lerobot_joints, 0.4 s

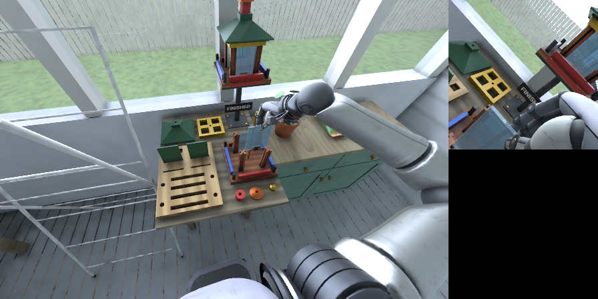R joints 131 84 65 120 -96 -62 38, 476 -245 1069, 7 16 -99, 99 6 8, 0, tips 13 33 104, 21 45 105, 5 43 105, -8 36 47. Torso joints 773. Base. Head -15 51. Camera 124 -23 1440, 61 -17 -78, -27 -96 0
{"j1.pos": 130.6, "j2.pos": 83.9, "j3.pos": 64.7, "j4.pos": 119.7, "j5.pos": -95.5, "j6.pos": -61.9, "j7.pos": 37.5, "grip.pos": 0, "thumb_x.pos": 13.3, "thumb_y.pos": 33.1, "thumb_z.pos": 104.4, "index_x.pos": 20.5, "index_y.pos": 45.0, "index_z.pos": 104.8, "middle_x.pos": 5.1, "middle_y.pos": 43.0, "middle_z.pos": 105.4, "ring_x.pos": -8.3, "ring_y.pos": 36.0, "ring_z.pos": 46.5, "t1.pos": 773.2, "forward.pos": 0.0, "left.pos": 0.0, "turn_left.pos": 0.0, "pan.pos": -15.4, "tilt.pos": 51.0}

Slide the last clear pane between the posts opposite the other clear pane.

{"j1.pos": 130.5, "j2.pos": 84.3, "j3.pos": 64.7, "j4.pos": 119.6, "j5.pos": -94.7, "j6.pos": -61.2, "j7.pos": 35.4, "grip.pos": 0, "thumb_x.pos": 14.8, "thumb_y.pos": 69.5, "thumb_z.pos": 81.4, "index_x.pos": 16.2, "index_y.pos": 29.7, "index_z.pos": 96.7, "middle_x.pos": 3.1, "middle_y.pos": 22.1, "middle_z.pos": 89.6, "ring_x.pos": -8.3, "ring_y.pos": 35.6, "ring_z.pos": 46.8, "t1.pos": 773.2, "forward.pos": -0.1, "left.pos": 0.1, "turn_left.pos": 0.0, "pan.pos": -15.4, "tilt.pos": 51.0}
